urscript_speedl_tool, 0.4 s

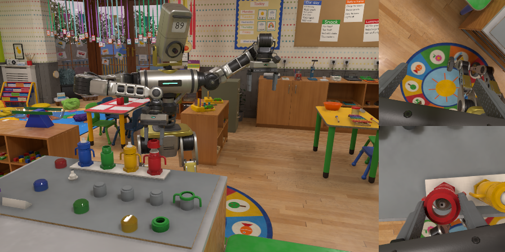R -151 411 1209, -3 96 -27, -99 0 11, 53. L 329 201 1356, 0 100 0, -98 0 -21, 110. Base. Camera 571, 0 27 96, 100 0 0

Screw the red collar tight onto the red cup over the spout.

speedl(in_tool([-0.022, -0.002, 0.071, 0.00, 0.00, 0.00]), a=5) # right
rq_move(146) # right
speedl(in_tool([0.000, 0.000, 0.000, 0.00, 0.00, 0.00]), a=5) # left
rq_move(0) # left
set_base([0.000, 0.000, 0.000])
